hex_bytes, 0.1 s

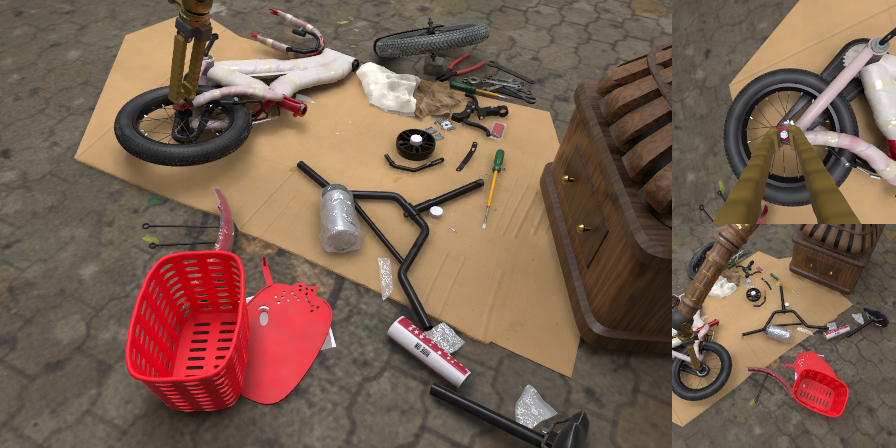R -386 854 1234, -30 95 1, 59 18 79, 16. Camera 1033, 1 74 67, 100 -1 0

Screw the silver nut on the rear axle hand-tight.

800800800800800800CA8
